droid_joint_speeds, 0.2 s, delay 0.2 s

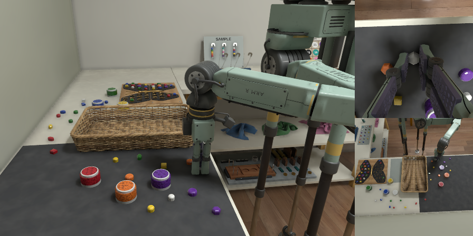R joints -81 89 86 134 88 94 145, 559 84 22, 0 0 -100, 31 95 0, 17. Torso joints 610. Base. Camera 868 635 437, -37 -84 -40, -92 40 0

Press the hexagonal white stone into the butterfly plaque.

[0.03, 0.12, -0.24, -0.01, -0.25, 0.09, -0.04, 1.00, 0.000, 0.000, 0.000, 0.00]
